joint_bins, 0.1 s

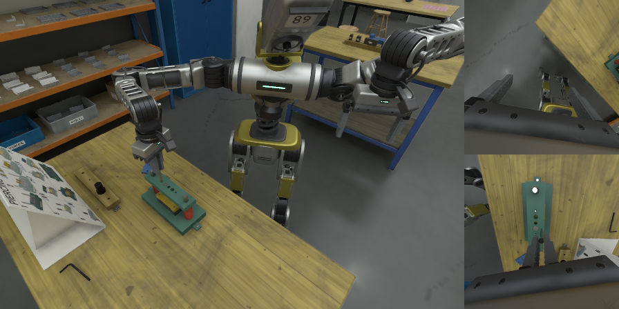R joints 87 67 -76 110 -88 101 148, 405 -315 213, 0 -1 -100, 96 -27 0, 10. L joints -21 133 49 107 133 -94 45, 354 238 389, 0 0 -100, 0 -100 0, 110. Torso joints 476. Base. Camera 916 4 776, -73 -13 -67, -19 98 1

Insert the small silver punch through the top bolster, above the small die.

125 126 127 130 126 125 132 0 128 128 128 128 128 128 128 255 128 128 128 128
